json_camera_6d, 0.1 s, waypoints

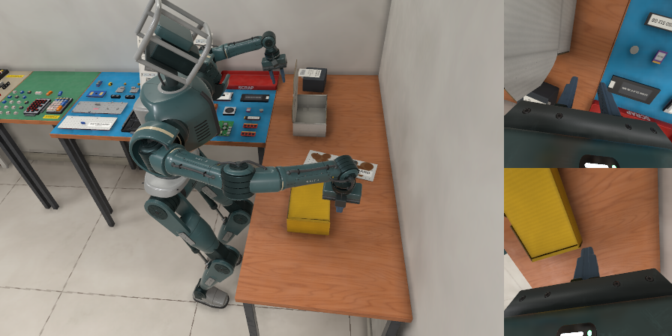R 282 129 1197, 11 61 79, 97 12 -23, 0. L 129 -423 1795, 26 71 65, -96 9 28, 38. Base. Camera 1099, -8 -71 -70
{"right": {"position": [0.282, 0.129, 1.197], "rotation": [0.234, -0.786, 0.573, 0.966, 0.118, -0.231], "gripper": 0.000}, "left": {"position": [0.129, -0.423, 1.795], "rotation": [-0.141, 0.698, -0.702, -0.956, 0.089, 0.280], "gripper": 0.038}, "base": [0.000, 0.000, 0.000]}

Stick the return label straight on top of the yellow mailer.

{"right": {"position": [0.282, 0.129, 1.197], "rotation": [0.234, -0.785, 0.573, 0.966, 0.118, -0.231], "gripper": 0.000}, "left": {"position": [0.134, -0.439, 1.808], "rotation": [-0.117, 0.705, -0.699, -0.929, 0.172, 0.329], "gripper": 0.038}, "base": [0.000, 0.001, 0.000]}
